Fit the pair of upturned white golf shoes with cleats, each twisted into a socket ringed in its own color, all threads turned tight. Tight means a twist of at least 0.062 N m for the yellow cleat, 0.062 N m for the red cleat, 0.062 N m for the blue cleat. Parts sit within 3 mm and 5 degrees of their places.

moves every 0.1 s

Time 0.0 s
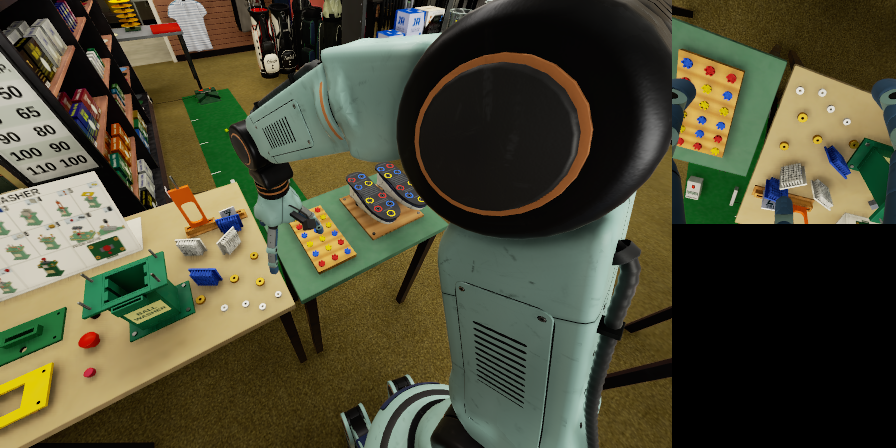C550 R471616336500600501406500467142t500418647i571541647m429541647e525517279

hold
B501498500
B505494500
B511488500
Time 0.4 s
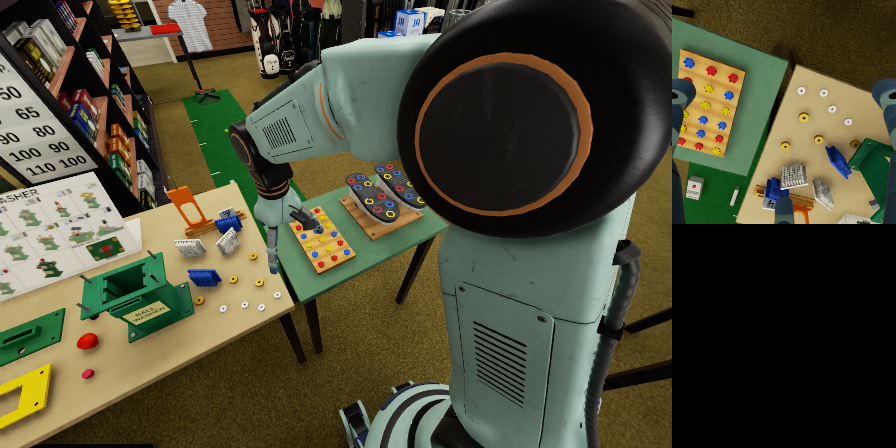C549 R471616336500600501406500467142t500418647i571541647m429541647e525517279

B516482500
B520477500
B525473500
B528470500
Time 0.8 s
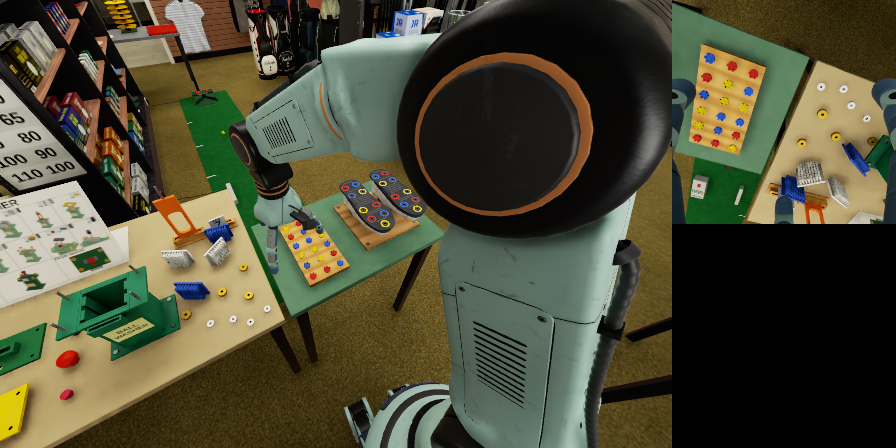C550 R471616336500600501406500467142t500418647i571541647m429541647e524517277

B529467500
B531464500
B532464500
B531465500
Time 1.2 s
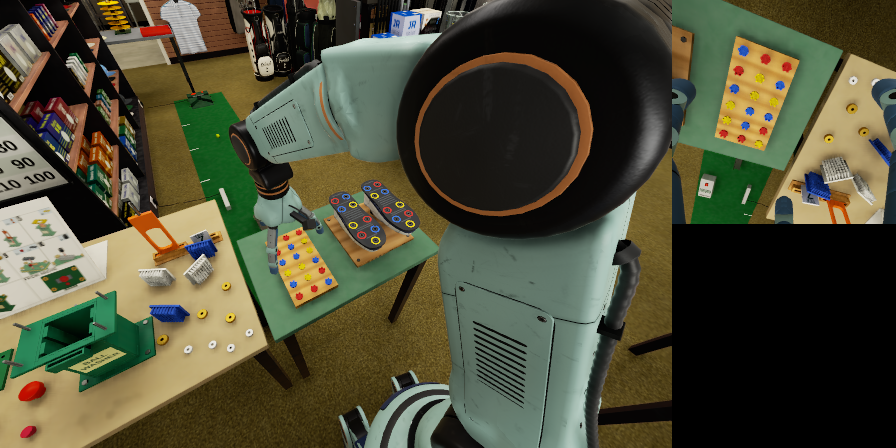C550 R471616335500600501406500467142t500418647i571541647m429541647e523517276

B529467500
B528469500
B524473500
B520478500
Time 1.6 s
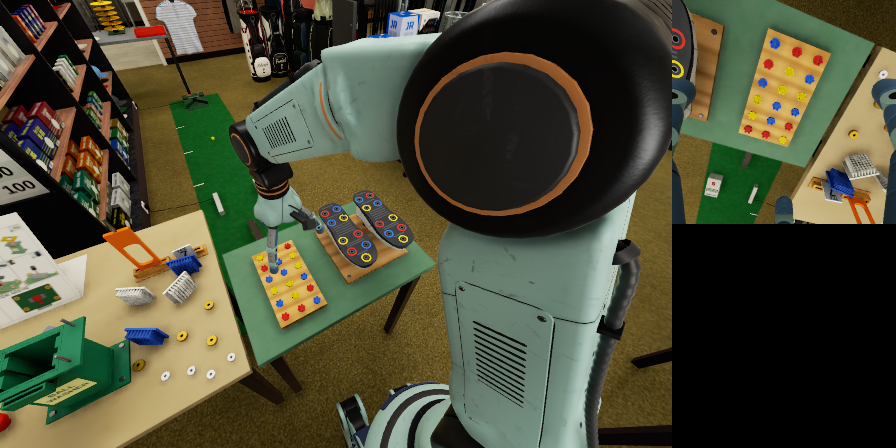C550 R471616335500600501406500467142t500418647i571541647m429541647e524517277

B515483500
B511488500
B506493500
hold
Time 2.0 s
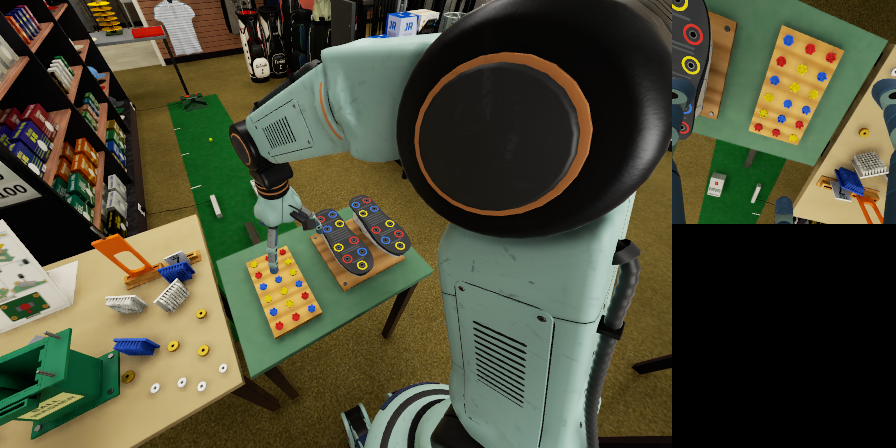C550 R471616335500600501406500467142t500418647i571541647m429541647e525517278

hold
hold
hold
hold
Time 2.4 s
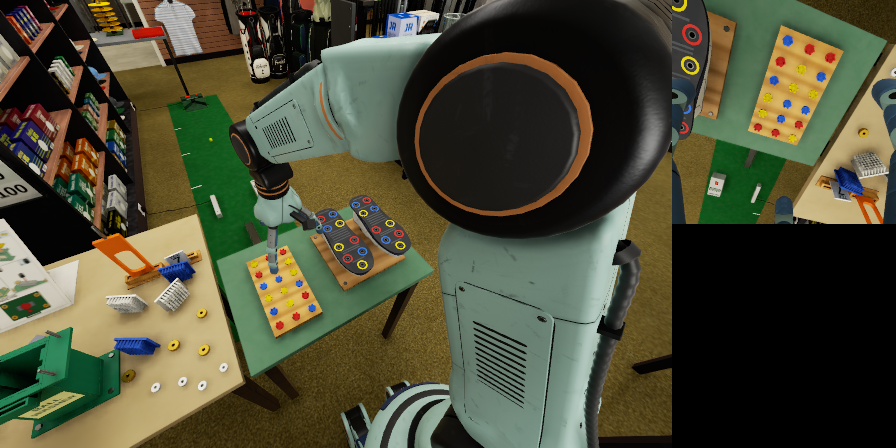C550 R471616336500600501406500467142t500418647i571541647m429541647e525517279

hold
hold
hold
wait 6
R494501504500501500500t500505500i495497500m505497500
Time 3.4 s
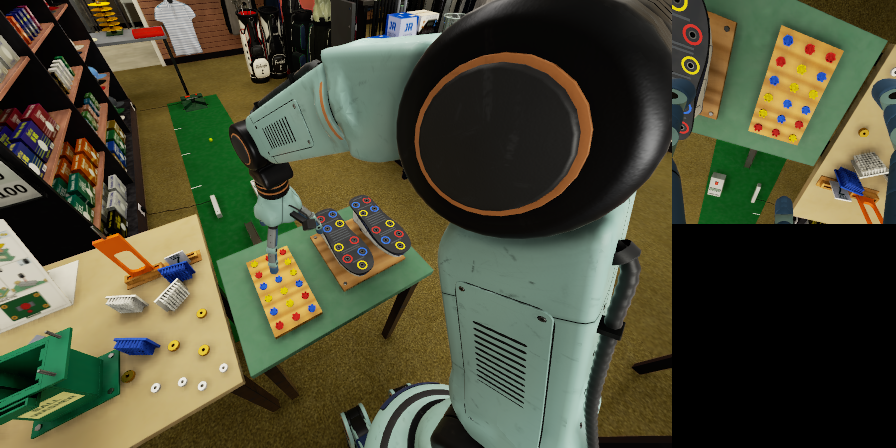C550 R471616336500600501406500467142t500418647i571541647m429541647e525517279

R487501508499503500500t500512500i490494500m510494500
R482503512499504500500t500511500i490494500m510494500
R480505514500503500500t500509499i491495499m509495499
R480507514500503500500t500506500i491495500m509495500
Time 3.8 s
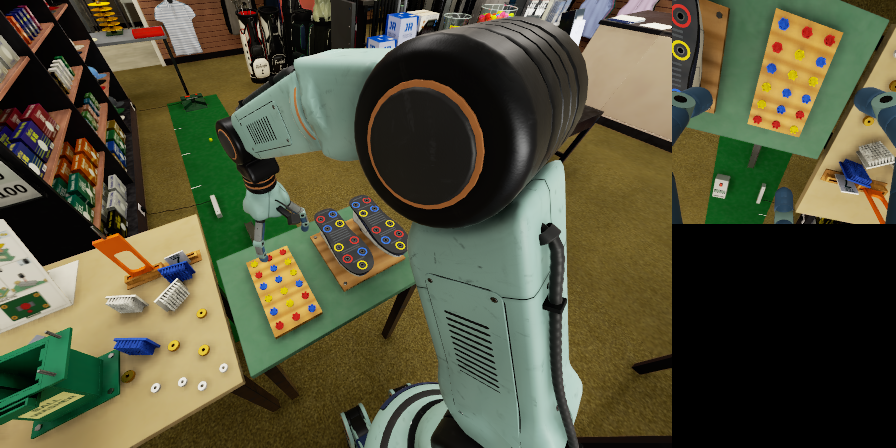C550 R463618341500600500404500472118t500432647i558533647m442533647e520520284

R480508513500503500500t500505500i490495500m510495500
R480509513500503500500t500506500i490494500m510494500
R480511513501503500500t500507500i490494500m510494500
R481513512501504500500t500508500i490494500m510494500
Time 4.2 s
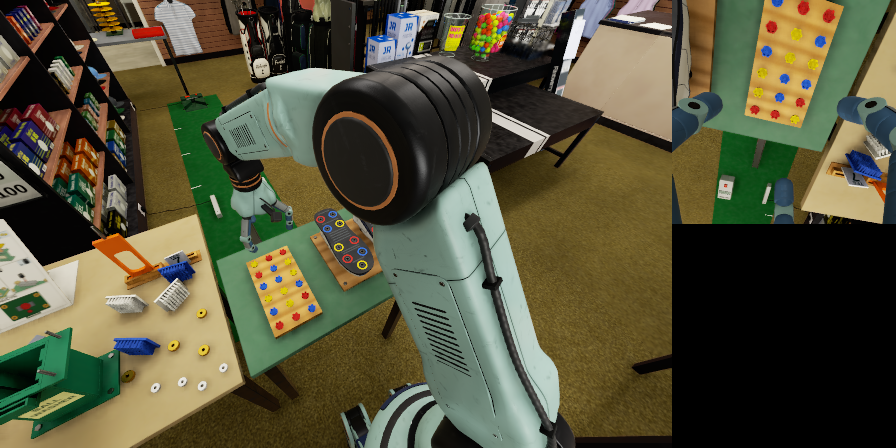C550 R454622347501600500403501476095t500440647i546527647m454527647e512527290

R483514511500503500500t500508500i490494499m510494499
R483516511500503501500t500508500i490494495m510494495
R483517511500503501500t500509500i490494491m510494491
R484518511500503500500t500509500i489493487m511494487
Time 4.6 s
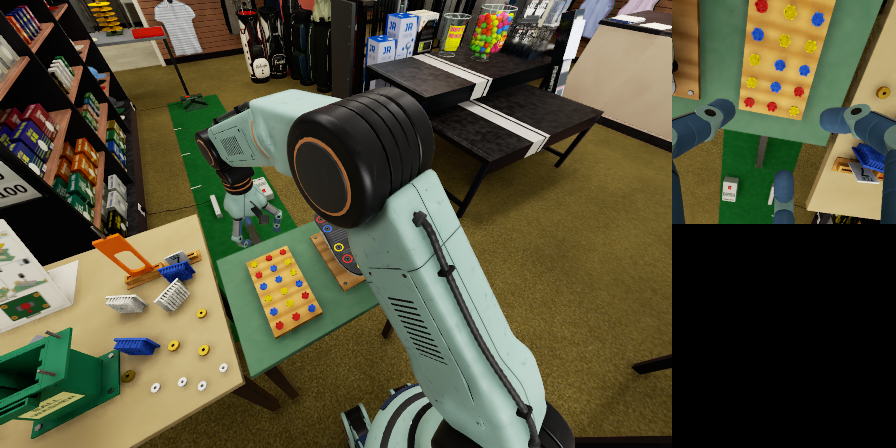C550 R447629352500600499402500481067t500450647i533519640m467519640e505534295

R485519510500503500500t500511495i490494490m510494490
R486519509501504501500t500512491i495497495m505497495
R487520509501504501500t500512488i497499498m503498498
R488521509500503500500t500513491i497499500m503499500
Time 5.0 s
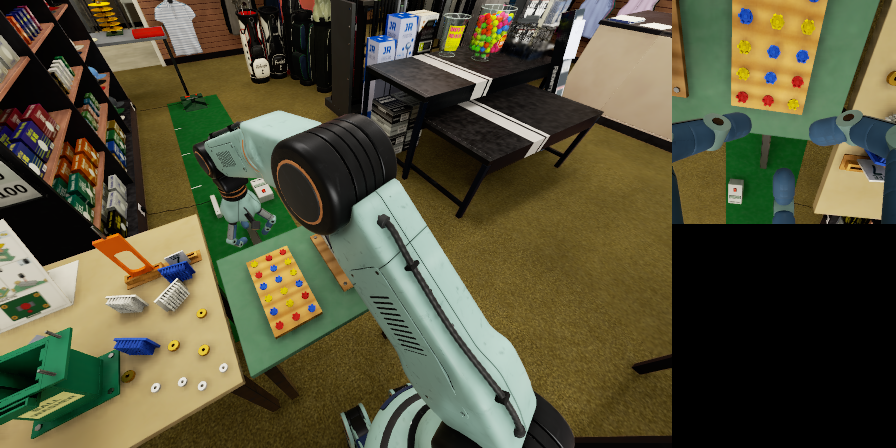C550 R441637356500600500401500487046t500466636i525515633m475515633e500543300

R488521508500503500500t500509496i499499499m501499499
R489522507500503500500t500504502i492495496m508495496
R490523507501503500500t500494503i499500500m501499500
R490523507501503500500t500498498
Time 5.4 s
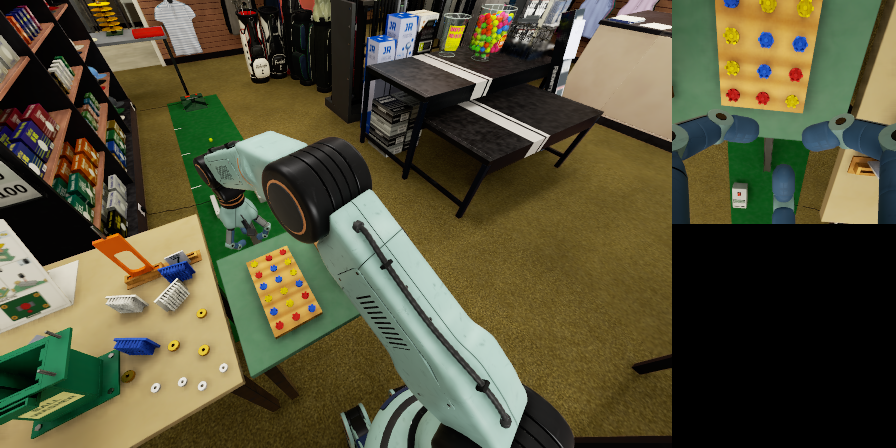C550 R436647359501600500400501491037t500469637i521512631m479512631e494551304

R491524506500504501500t500501496i503502502m497502502
R492524505500504501500t500504497
R493524505500503500500
R494524504500503500500t500502500
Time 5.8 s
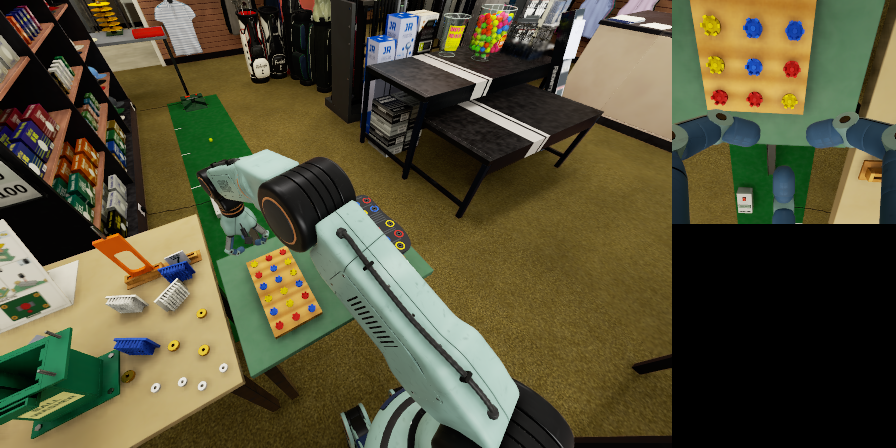C550 R433656361500600500400500496039t500472633i523514632m477513632e490560307

R495525503501503500500
R496525503501503500500
R496525503500503500500
R497525502
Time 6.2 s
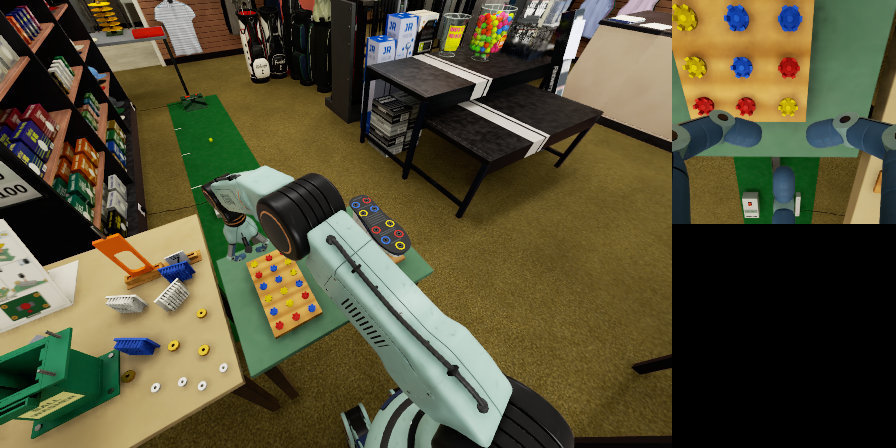C550 R431669363501600500400501501038t500473633i523514632m477513632e488569309

R498525501
R499520501
R500513500
R500506500
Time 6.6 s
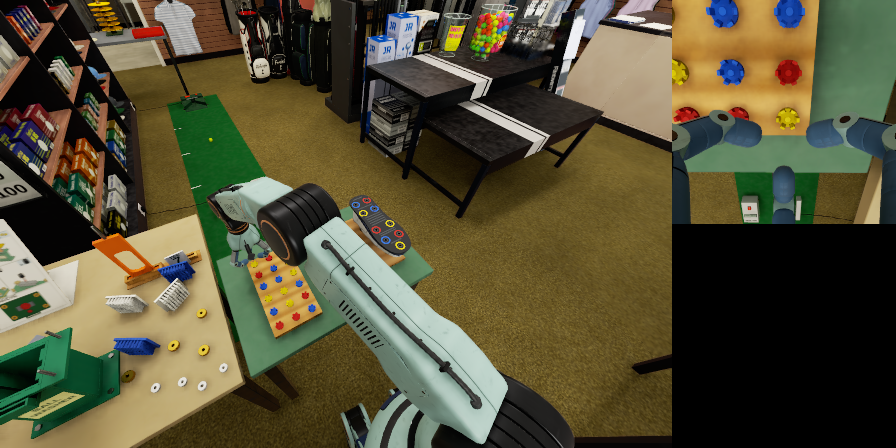C550 R430676363501600500400501501038t500473633i523514632m477513632e486575310

hold
R500500500
hold
R500502500
R497510501
R495519501
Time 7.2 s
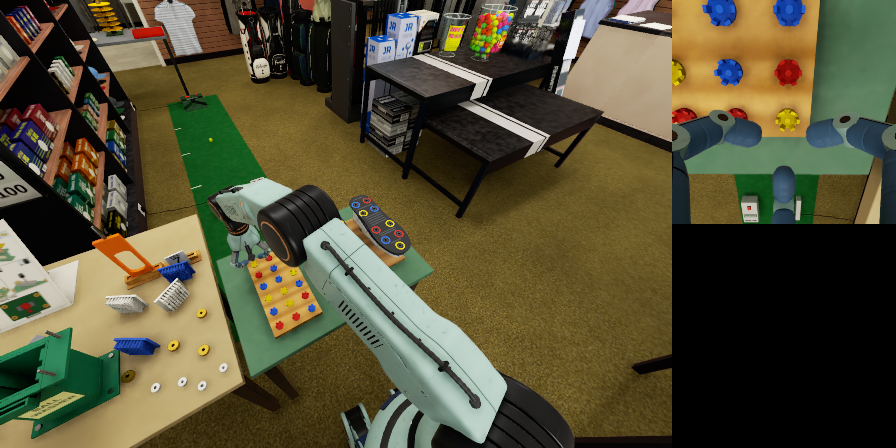C550 R430678363500600500400500501038t500473633i523514632m477513632e486577311

R496522500
R499520500
R500516500
R500512500
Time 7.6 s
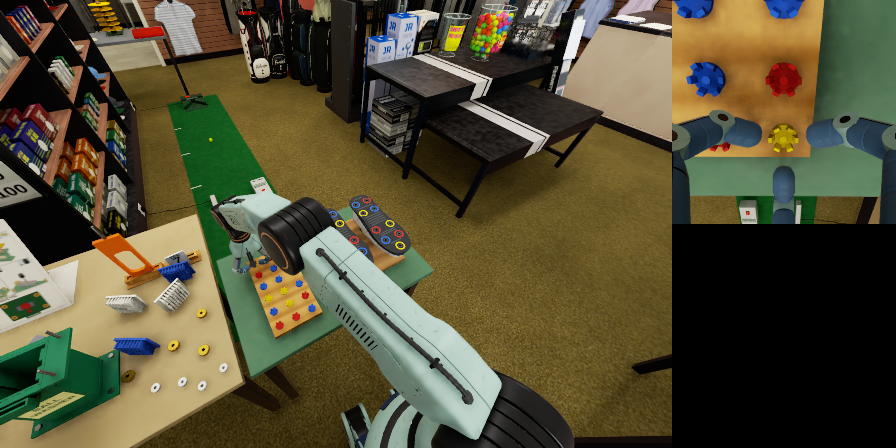C550 R429687363501600500400501501038t500473633i523514632m477513632e484584312

R500508501
R500506500
hold
R500502500
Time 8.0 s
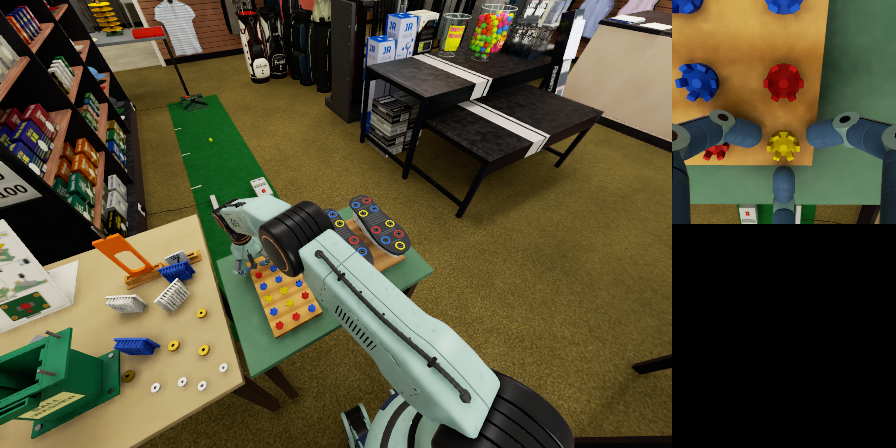C550 R428689364500600500400500501038t500473633i523514632m477513632e484585312

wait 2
Rt500505500i496498500m504498500
hold
Rm504498500
Rt500503501i496498501m500500499
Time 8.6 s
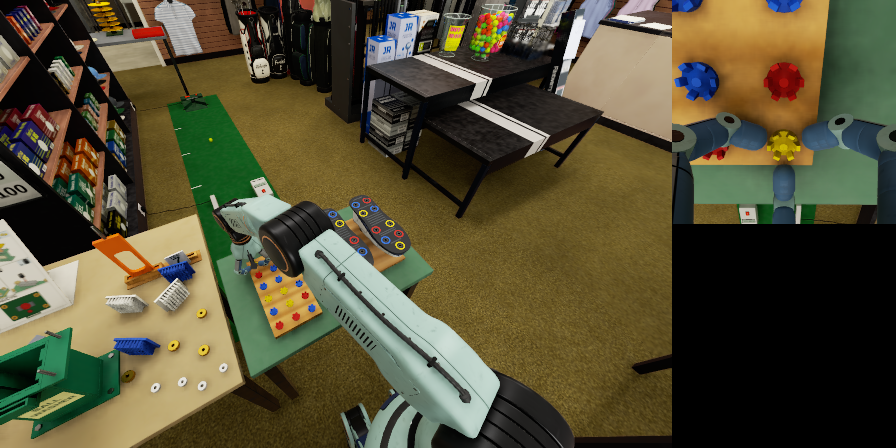C550 R428689364500600500400500501032t500477632i520512632m478513633e484586312

Ri497498501
Rt500502500i496498500
R500502499t500503500i496497500
Rt500503500i496497500
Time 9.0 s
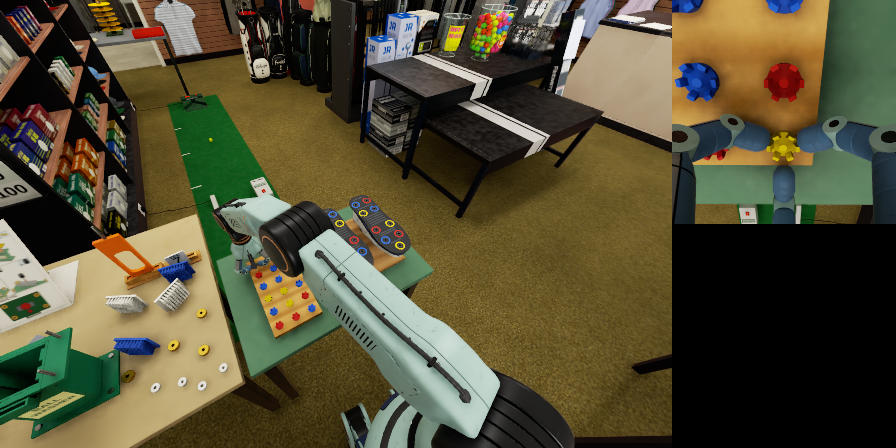C550 R429689364500600500400500501027t500480632i516510632m478513632e484586312

Rt500500499i499499499m503498499
Rt500503497i495497496m508496496
Rt500506496i491494494m511494494
Rm511494494
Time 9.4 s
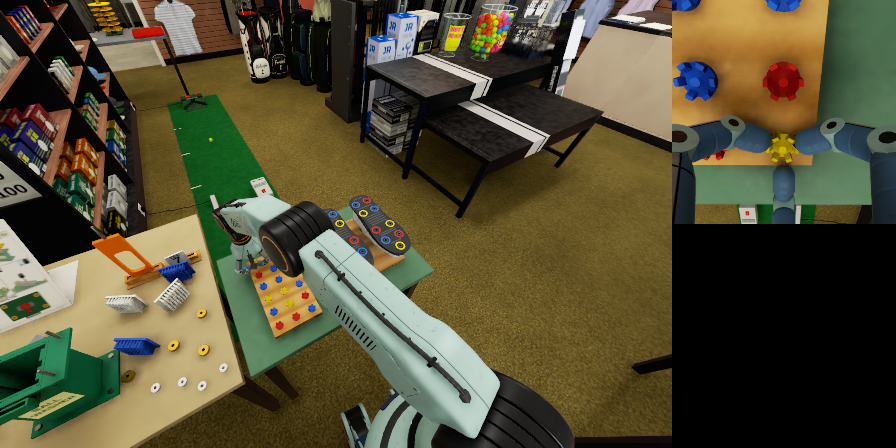C550 R428689364500600500400500501025t500480631i515509631m478512632e484586312

R501499499
R501495499
R501488499500498500500
R501478499500495501500m507496497
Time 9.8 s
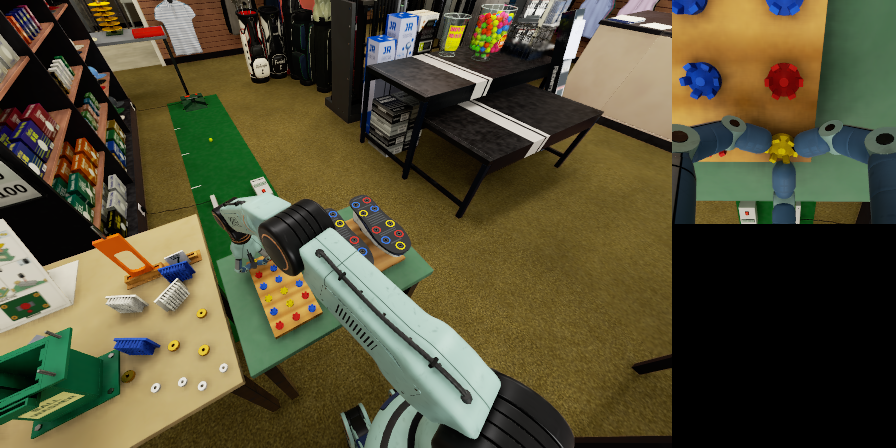C550 R429687363500600500400500500019t500481631i513510631m485509628e484583312

R504469499500492500500t500505498i496494497m501499501
R509461499500491500500
R517456497500491500500
R528457494500491500500
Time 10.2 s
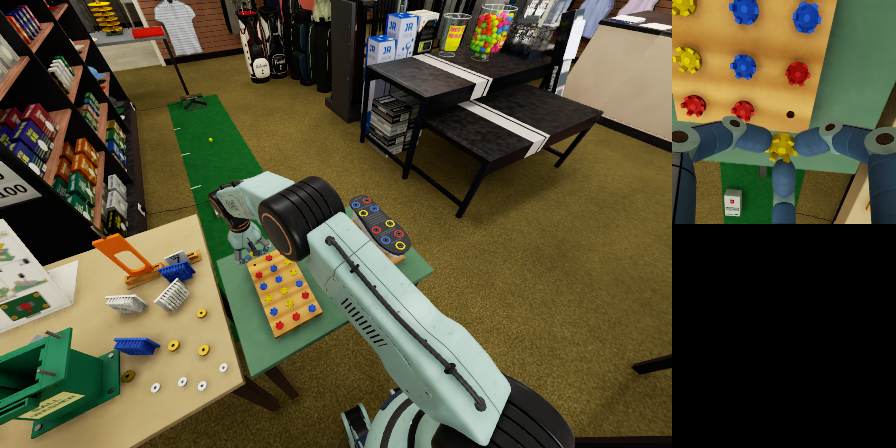C550 R433671363500600501401500487019t500481632i513510632m485509630e489568310

R538462492499491499500i496493496m502499498
R545470491499491499500t500506497i495492496m503498498
R550478491499492500500t500507496i494491494m504497497
R553483490500491500500i493491494
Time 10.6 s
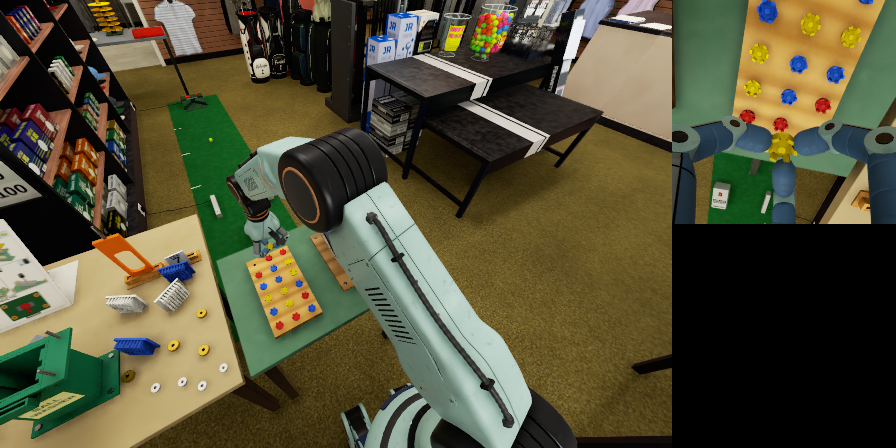C550 R452658359499600500403499474019t500481632i513509632m485508629e501547306

R554487490500491499500
R554490490499491499500
R555493490499491499500
R555495489500491499500
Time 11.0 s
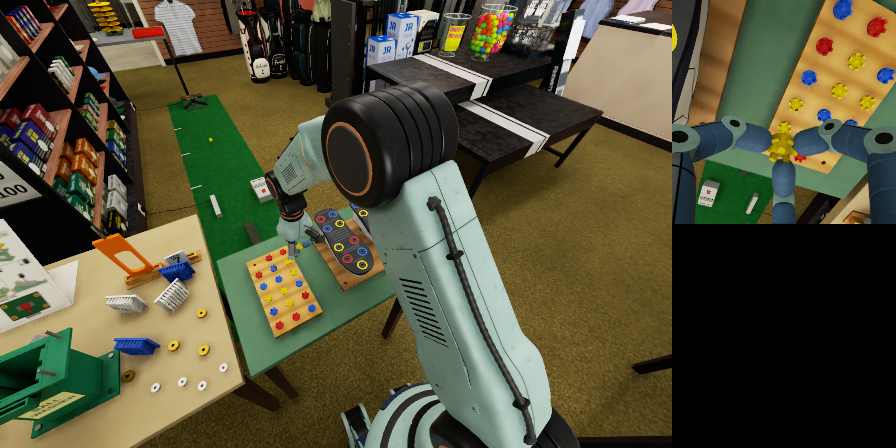C550 R475653354499600500408500461019t500481632i513509632m485508629e514534301

R555496489500491499500
R554497489499492499500
R554498490499492500500i494490494
R552499490500491500500
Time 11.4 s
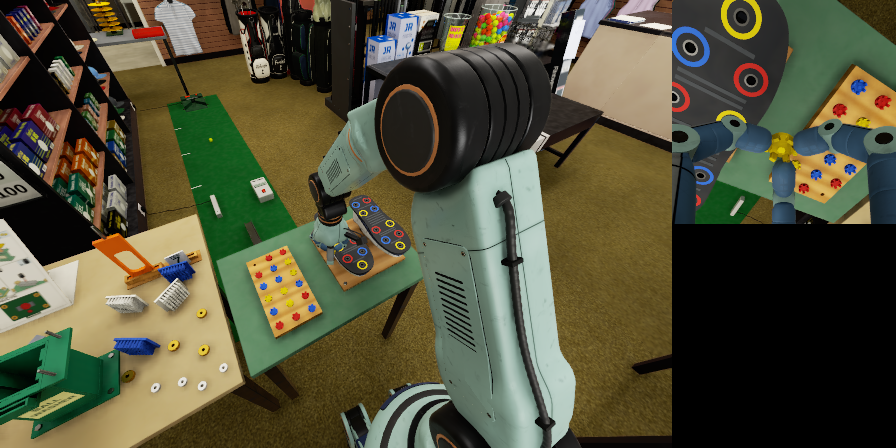C550 R500652349499600500414499449019t500481632i513509632m485508629e526526297

R546500491500491499500
R538500493500491499500
R528500495500491499500i495492496m502498499
R518501496500491499500t500506497i497493497m500499500
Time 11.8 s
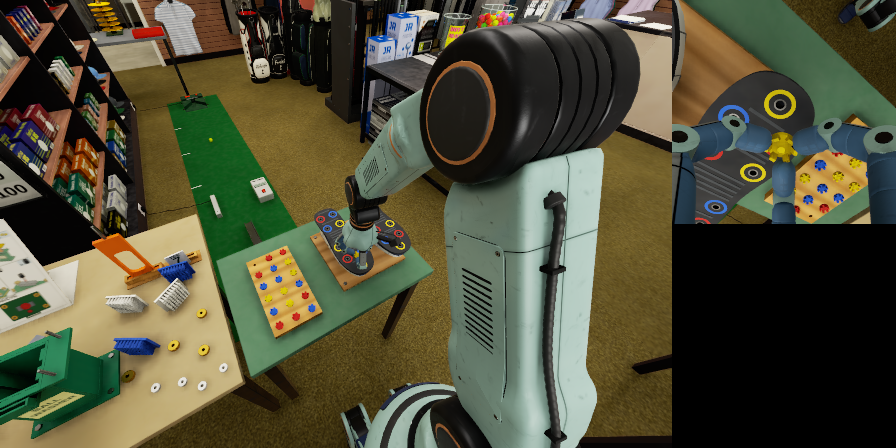C550 R517652346499600500422500438019t500481632i514508632m485508629e533522294

R510501498500493499500
hold
hold
hold
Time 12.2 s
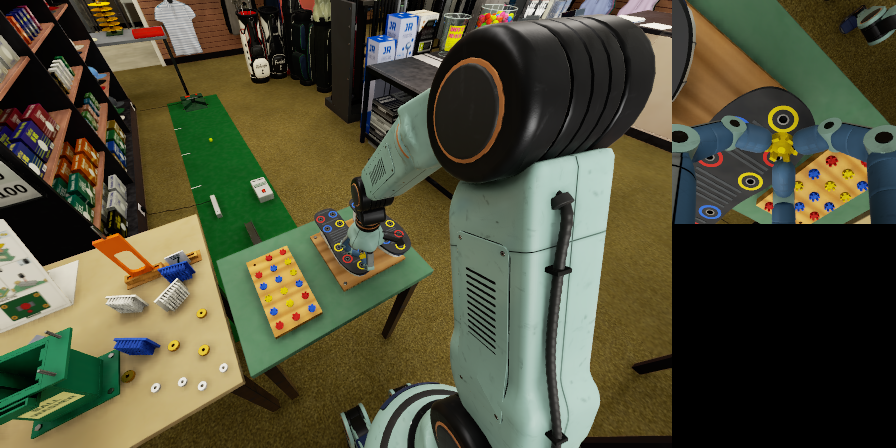C550 R519652345500600500426500433019t500481632i514508632m485508629e534522294

R501509499t500507496i495492495m502498498
R502517498
R502517499i495491495
R501513500
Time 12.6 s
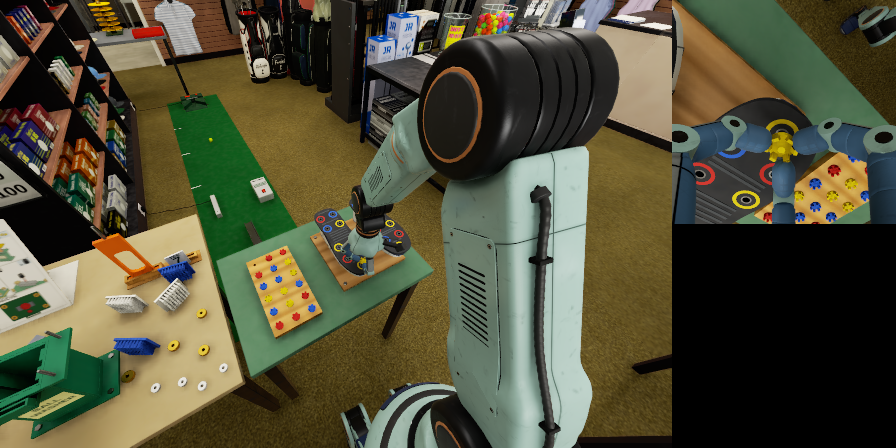C550 R520658345500600500426500433019t500481632i514508632m485508629e533524297

R500508500
R499504500
R499503500
R499503500
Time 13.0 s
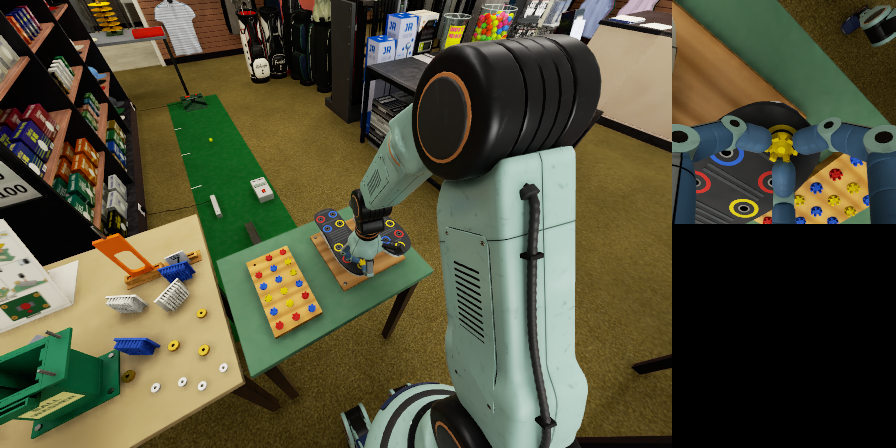C550 R520660345500600500426500433019t500481632i514508632m485508629e533526299

R499503500
R499503501500501500500
R500503501500508500500
R500501500500516500500t500508495i493493494m503496498
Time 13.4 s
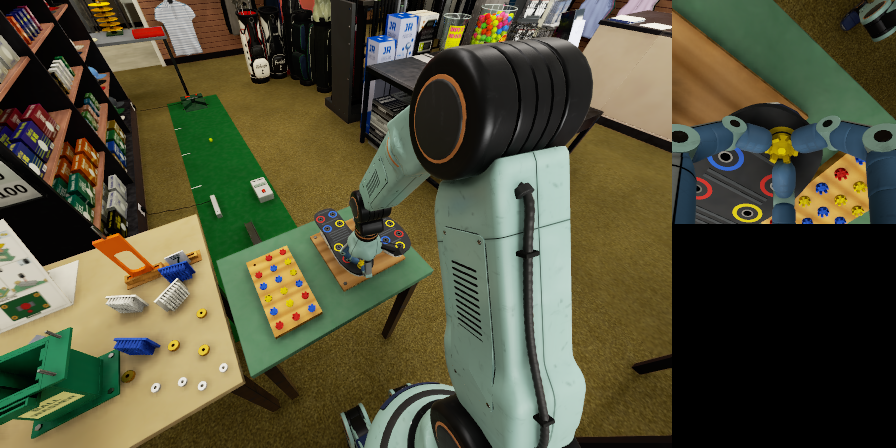C550 R519661345500600500420500439019t500481632i515506632m485509628e532526300

R500499500500527500500t500509495i492492493m505495497
R500496501500536500500t500508496i493493495m503496499
R499496501500545500500t500508495i493493494m504496498
R499497501500552500500t500509494i491492492m506495496
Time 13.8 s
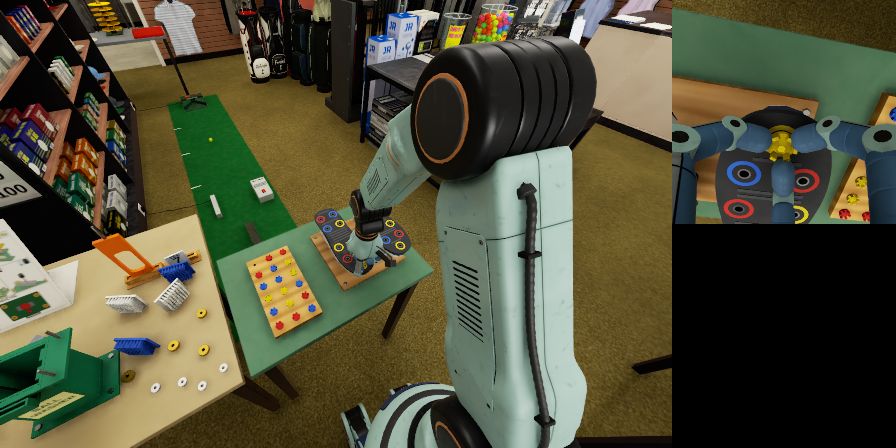C550 R519661345500600500400500493019t500481633i515506632m485508630e533526299

R499498501500555500500i490491491m506494495
R499498501500555499500t500512493i488490491m508493494
R499498501500554499500
R499498501500556500500
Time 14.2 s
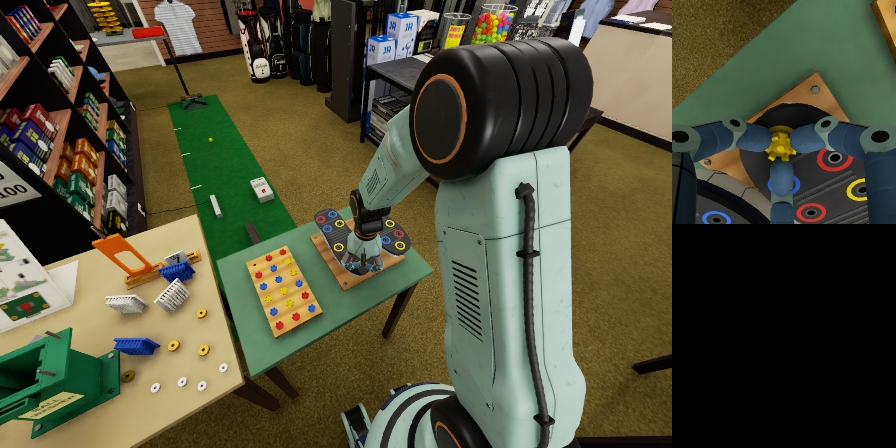C550 R519661346500600500427500569018t500481633i514506632m484507630e532526300

R500498501500556500500
R500498501500555499500
R500498501500555499500
R500498501500555500500
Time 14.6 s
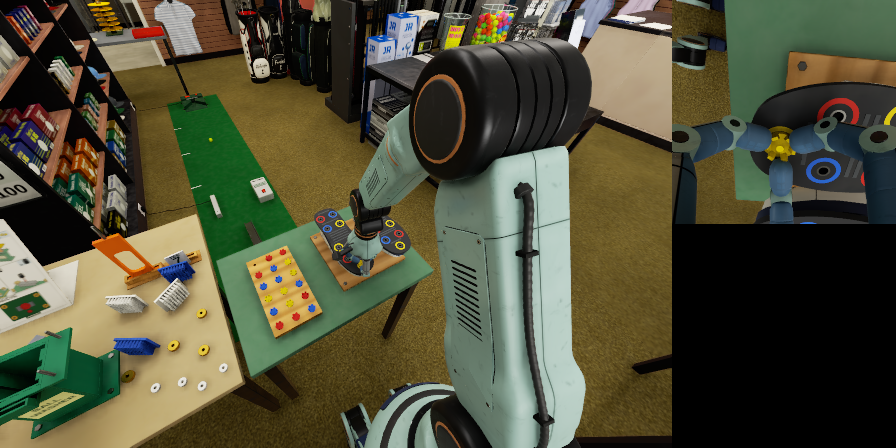C550 R519661346500600500502500600018t500481633i513506633m484507630e532526300

R500498501500555500500
R500498501500555500500i491491491m510495493
R499498501500555500500
R499498501500555500500
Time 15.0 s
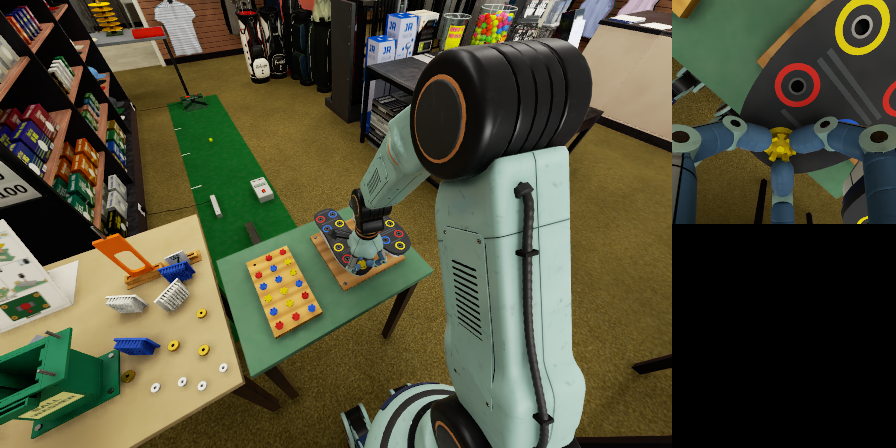C550 R520661346500600500575500566018t500481633i513506633m484508631e532526300

R499498501500555499500
R499498501500552499500
R499498501500532500500i488495492m508489492
hold
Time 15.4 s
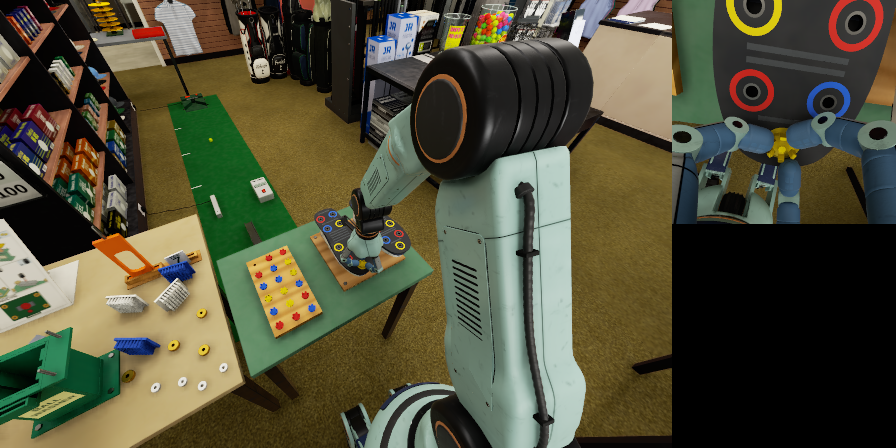C550 R520661346500600500599500513018t500483632i515502633m486513631e533526300

Ri486498492m507485492
hold
Rt500508495i491498494m508490493
R499497500t500503498i497499498m502496498
R498494500500498500500t500499500i501500500m499501500
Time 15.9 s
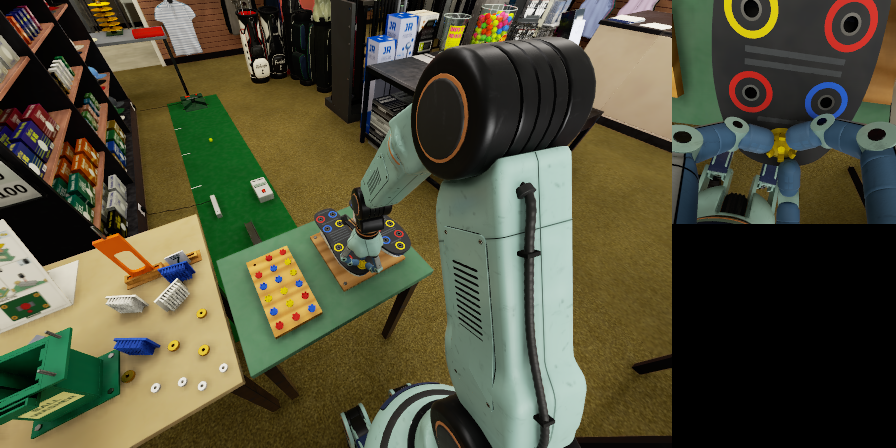C550 R520660346500600500599500513018t500483632i514503633m485513632e533526300

R494486497500489500500t500496500i504501500m498502499
R488480493500478500500t500494500i506502500m496503499
R478480486500471500500t500493500i508508500m495501500
R468481481500468500500i505508500m496499501
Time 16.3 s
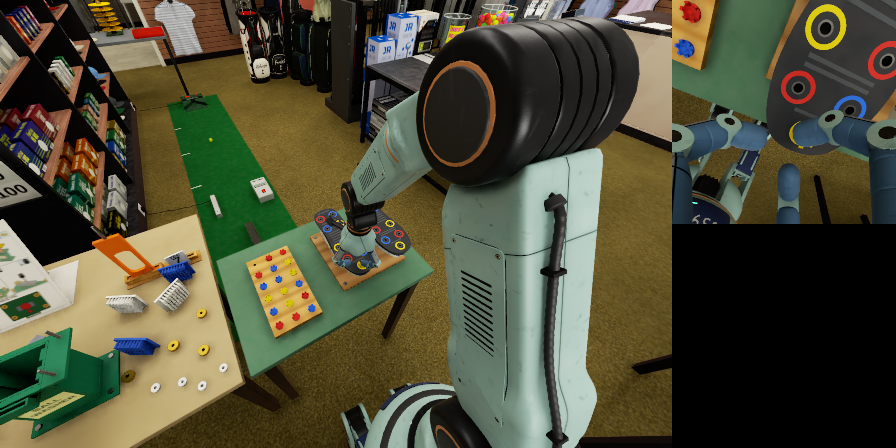C550 R512652342500600500589500545030t500476632i520507633m481515631e532522293

R460484477500467500500i503507500m497498501
R456488475499467500500
R454494474499467501500i500502500m499499501
R453498473499467501500
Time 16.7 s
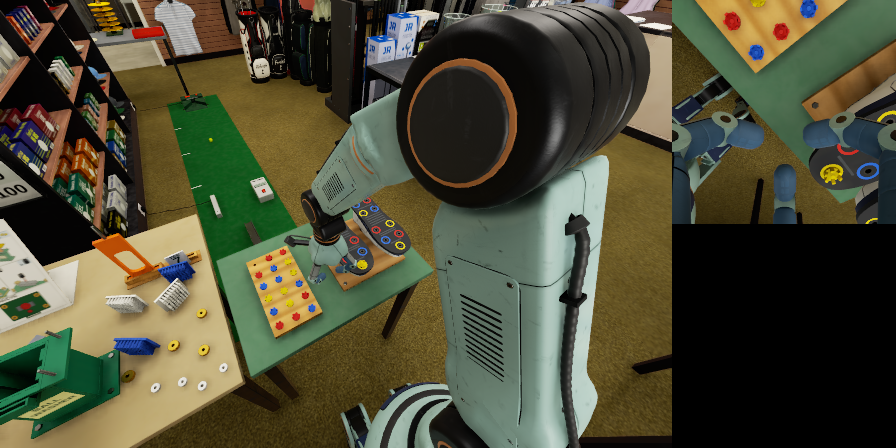C550 R493648331500600500556499583034t500475632i522512633m479513632e527519286

R454502473499467501500
R454506474500467501500
R455512474500467501500
R456518475499468500500
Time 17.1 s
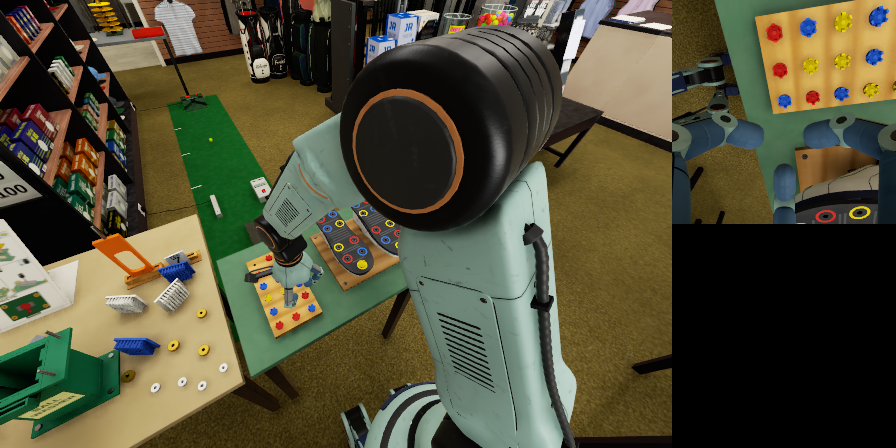C550 R473651320500600501509499600034t500475632i522512633m479513633e517521284

R461526478499468500500
R466535480499467501500
R475542485499468501500
R484546490500468501500
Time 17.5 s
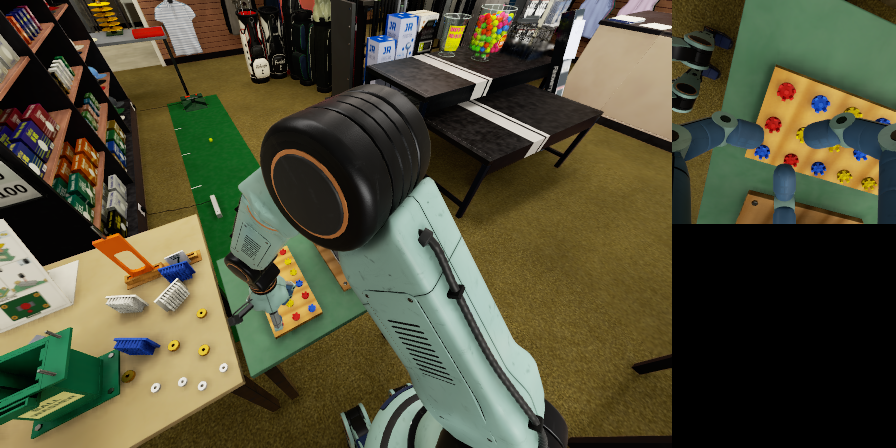C550 R460667312501600500460500592034t500475632i522512633m479513633e502531287

R491542495500467501500
R496534498500468501500
R499523500500471501500
R500513500500477501500
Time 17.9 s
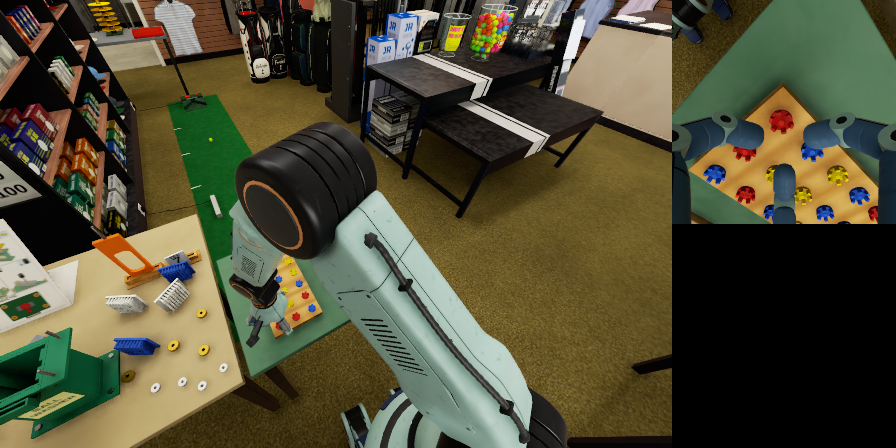C550 R458680311500600500424500565034t500475632i522512633m479513633e494541292

R501506500500487501500
R501502500500496500500
hold
hold
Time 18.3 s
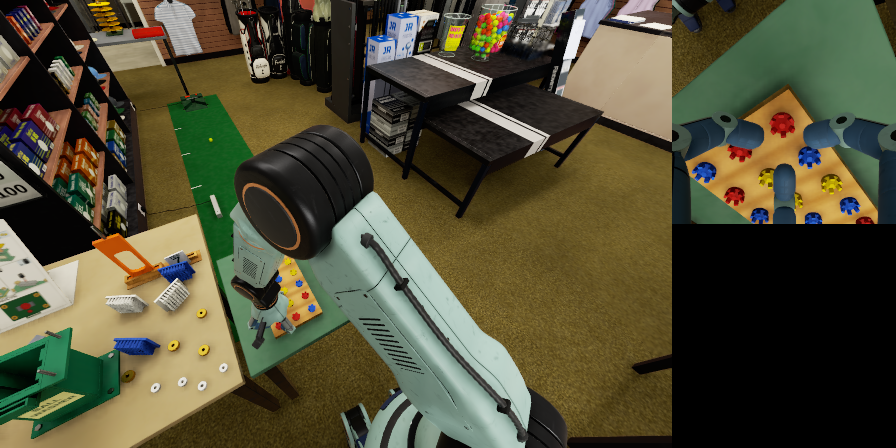C550 R458681311500600500419500559034t500475632i522512633m479513633e493542292

R500509500
R500517500
R500517500
R500513500
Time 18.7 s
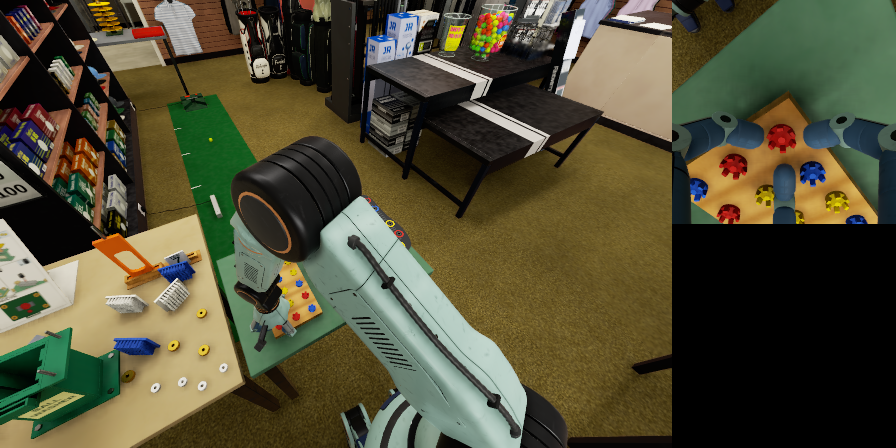C550 R458687311500600500419500559034t500475632i522512633m479513633e491546294

R501509500
R501506500
R500503500
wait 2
Rt500505500i496498500m504498500
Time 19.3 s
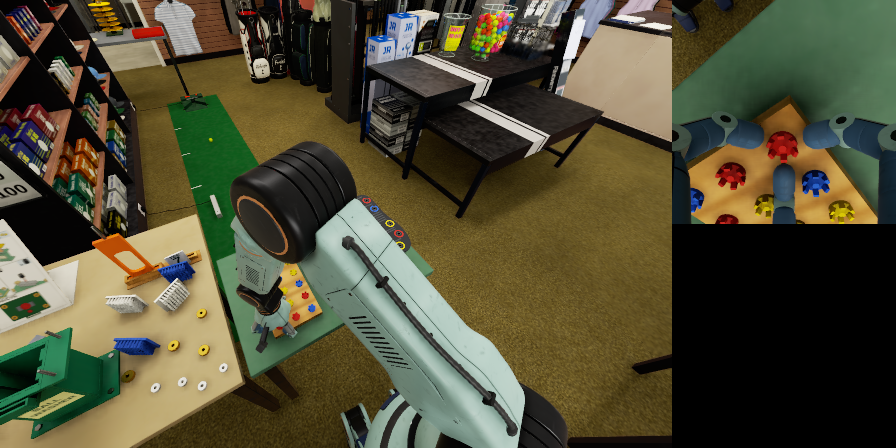C550 R458689311500600500419500559034t500475632i522512632m479512632e489548295

hold
Rt500505500m504498500
Rt500503500i496498500m504498500
Rt500503501i496498501m504498501
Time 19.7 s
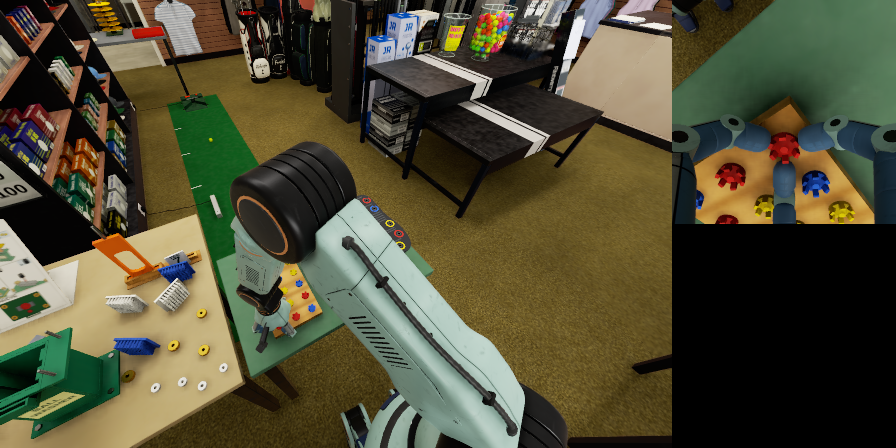C550 R458689311500600500419500559024t500480632i517510632m483510632e489548295

Rm504498501
Rt500499500i500500501m500499500
Rt500502498i496498497m503498497
Rt500505496i492495494m507495494
